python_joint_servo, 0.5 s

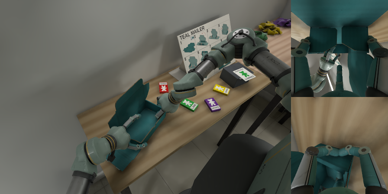R joints 93 36 -114 118 -147 76 93, 521 -138 18, 43 7 -90, -85 36 -38, 5, tips 0 -8 130, 6 2 130, -14 10 131. L joints 60 43 -70 103 -97 52 72, 515 40 62, 15 -80 -57, 80 44 -41, 129, tips 0 78 147, 65 -41 147, -54 -31 151. Torso joints 364. Base. Camera 200 252 675, 49 -46 -74, -71 -70 -4
right.servo_j([1.629, 0.626, -1.985, 2.057, -2.571, 1.326, 1.622])
right.gripper.move(0.005)
right.move_thumb(0.000, -0.008, 0.130)
right.move_index(0.006, 0.002, 0.130)
right.move_middle(-0.014, 0.010, 0.131)
left.servo_j([1.051, 0.745, -1.221, 1.798, -1.699, 0.903, 1.253])
left.gripper.move(0.129)
left.move_thumb(0.000, 0.078, 0.147)
left.move_index(0.065, -0.041, 0.147)
left.move_middle(-0.054, -0.031, 0.151)
torso.move(0.364)
base.move(0.000, 0.000, 0.000)

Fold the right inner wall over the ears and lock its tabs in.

right.servo_j([1.626, 0.623, -1.986, 2.058, -2.576, 1.325, 1.624])
right.gripper.move(0.007)
right.move_thumb(0.000, 0.008, 0.117)
right.move_index(-0.015, -0.009, 0.108)
right.move_middle(0.009, -0.005, 0.109)
left.servo_j([1.049, 0.743, -1.220, 1.797, -1.696, 0.901, 1.252])
left.gripper.move(0.137)
left.move_thumb(-0.001, 0.077, 0.147)
left.move_index(0.067, -0.037, 0.148)
left.move_middle(-0.066, -0.038, 0.148)
